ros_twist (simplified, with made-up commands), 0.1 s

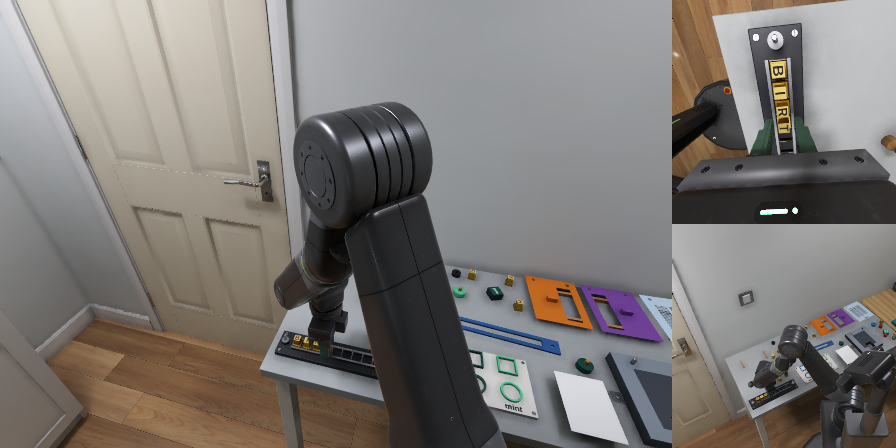R 215 413 837, 0 0 -100, 87 50 0, 28. Base. Camera -108 65 1506, 58 58 -57, 71 -71 0

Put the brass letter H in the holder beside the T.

twist: {linear: {x: 0.012, y: -0.010, z: 0.049}, angular: {x: -0.01, y: 0.00, z: 0.09}}
gripper: {position: 0.028}
cmd_vel: {linear: {x: 0.000, y: 0.000}, angular: {z: 0.00}}
